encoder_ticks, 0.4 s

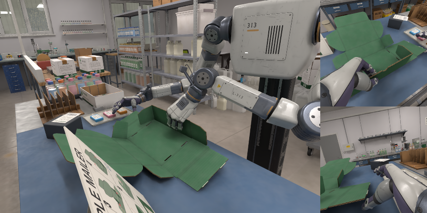R joints -22 27 42 80 122 -49 -45, 405 -546 47, 66 55 -50, 75 -50 44, 96, tips 15 -9 124, 21 102 125, 4 102 125, -13 103 122, -28 102 103. L joints 43 2 -69 100 33 -78 76, 398 -201 97, -37 -41 -84, -92 28 27, 0, tips 16 -41 123, 21 -54 125, 4 -54 124, -13 -52 121, -27 -52 108. Torso joints 778. Base. Camera 933 279 428, -64 -68 -35, -71 70 -5
1793,2361,2522,2959,3434,1486,1536,96,15,-9,124,21,102,125,4,102,125,-13,103,122,-28,102,103,2536,2070,1267,3184,2427,1161,2912,0,16,-41,123,21,-54,125,4,-54,124,-13,-52,121,-27,-52,108,778,0,0,2048

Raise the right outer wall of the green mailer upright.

1803,2350,2482,2993,3416,1533,1551,96,15,-9,125,22,102,125,4,102,125,-13,103,122,-28,103,103,2493,2094,1221,3205,2326,1216,2926,0,19,-68,110,20,-40,118,5,-48,121,-12,-51,120,-27,-51,108,778,0,0,2048
